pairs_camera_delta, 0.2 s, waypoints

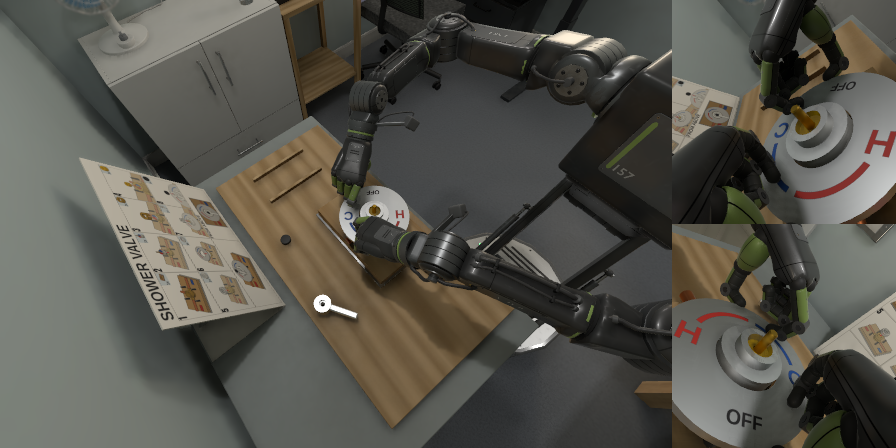R 48 -66 755, 0 61 79, -33 75 -58, 21, tips 17 22 106, 17 72 107, 6 44 74, -10 40 66, -22 39 60. L 82 44 697, -8 36 93, 77 62 -17, 22, tips 18 -21 106, 17 -73 107, 6 -43 74, -10 -40 66, -22 -39 59. Camera 720, -7 -46 -88

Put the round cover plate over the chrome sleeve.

R: position x=-2 y=-12 z=+0 rotation rx=-4.6 ry=-0.9 rz=+0.9 grip=-6 thumb thumb_x=+3 thumb_y=+7 thumb_z=+0 index index_x=+0 index_y=+0 index_z=+0 middle middle_x=+0 middle_y=+0 middle_z=+0 ring ring_x=+0 ring_y=+0 ring_z=-1 little little_x=+0 little_y=+0 little_z=+0 | L: position x=+4 y=+5 z=-9 rotation rx=+3.3 ry=-3.5 rz=+1.7 grip=-7 thumb thumb_x=+2 thumb_y=-7 thumb_z=-2 index index_x=+0 index_y=+1 index_z=+0 middle middle_x=+0 middle_y=+0 middle_z=+0 ring ring_x=+0 ring_y=+0 ring_z=+0 little little_x=+0 little_y=+0 little_z=+0
